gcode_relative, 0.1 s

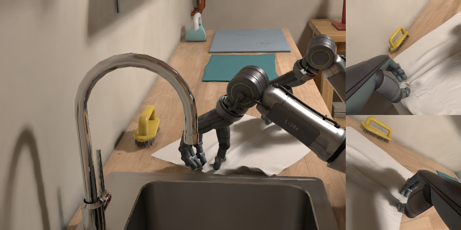R 553 -295 17, 1 0 -100, 86 -50 1, 26, tips 18 35 147, 25 78 149, 5 78 149, -15 79 145, -33 82 130. L 732 -7 18, 1 0 -100, -87 50 -1, 26, tips 18 -35 148, 25 -77 149, 5 -80 149, -15 -78 145, -33 -80 130. Camera 653 1013 527, 15 -92 -35, -99 -14 -4

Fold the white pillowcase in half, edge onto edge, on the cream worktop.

T1 G91 G1 X0.0 Y0.0 Z0.0 A0.0 B0.0 C0.0 S27.2
T1 M100 (thumb) 0.9 2.5 0.2
T1 M100 (index) -0.1 -0.9 0.6
T1 M100 (middle) 0.0 -1.5 0.8
T1 M100 (ring) 0.0 -2.2 0.0
T1 M100 (little) 0.2 -2.3 0.0
T2 G91 G1 X0.0 Y0.0 Z0.0 A0.0 B0.0 C0.0 S13.5
T2 M100 (thumb) 1.0 -4.1 -1.8
T2 M100 (index) 0.0 3.0 -1.9
T2 M100 (middle) 0.0 2.1 -1.0
